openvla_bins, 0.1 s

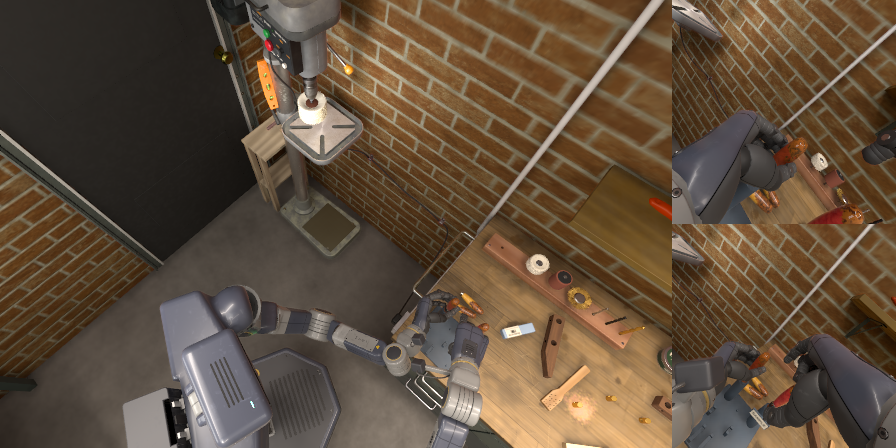R 315 283 1000, 15 12 98, 37 -93 6, 47, tips 15 4 124, 15 89 125, 6 43 74, -10 40 66, -22 39 60. L 343 233 1119, 97 -13 21, 21 88 -42, 15, tips 15 -33 124, 20 -61 125, 3 -63 125, -12 -64 122, -28 -58 109. Base. Camera 1295, -1 -43 -90

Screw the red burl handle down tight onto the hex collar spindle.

128 128 128 128 128 128 126 128 128 128 128 128 128 128 128 128 128 128 128 128 128 128 128 128 128 128 128 128 0 128 128 128 128 128 128 128 128 128 128 128 128 128 128 128 128 128 128
